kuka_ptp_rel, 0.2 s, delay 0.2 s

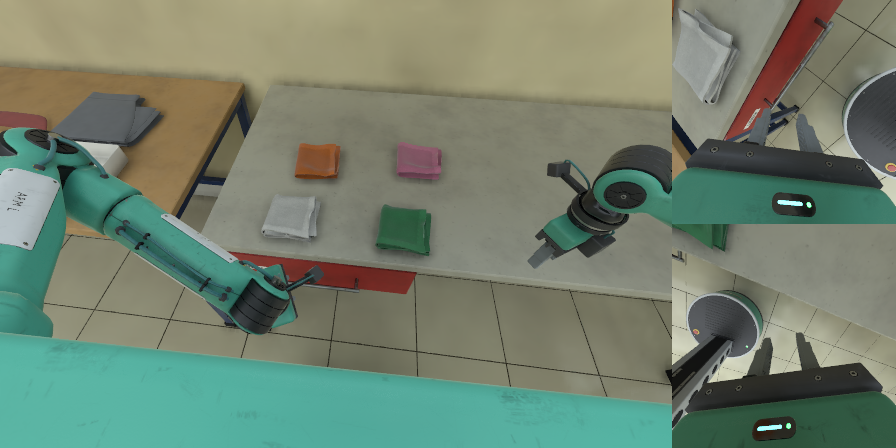R joints 78 75 -88 125 82 -84 21, 443 -360 973, 0 0 -100, 50 -86 0, 35. L joints 77 34 -128 134 20 -82 52, 390 144 830, 50 1 -87, -80 -38 -46, 38. Torso joints 689. Base. Head 6 54. Camera 127 5 1470, 58 6 -81, 10 -100 0

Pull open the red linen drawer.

L: PTP_REL {A1 -5.05, A2 1.12, A3 1.41, A4 -3.67, A5 -6.77, A6 0.83, A7 -7.01}
